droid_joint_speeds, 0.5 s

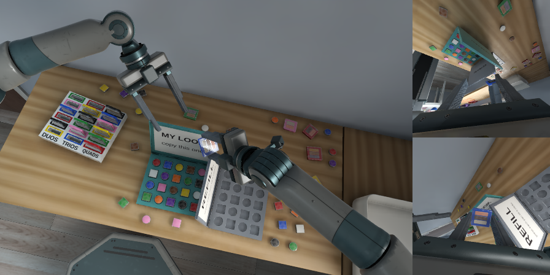R joints 103 77 -112 131 -99 42 111, 529 -280 245, 41 47 -78, -68 -41 -61, 55. L joints 83 6 -79 68 120 -81 107, 581 -158 281, -44 -52 -73, 74 -67 3, 82. Torso joints 711. Camera 251 -254 978, 38 -2 -93, 14 -99 7

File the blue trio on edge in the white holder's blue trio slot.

[0.01, -0.25, 0.01, 0.02, -0.30, -0.12, 0.12, 0.66, -0.01, -0.04, -0.01, 0.01, 0.01, 0.05, 0.07, 0.36, -0.002]
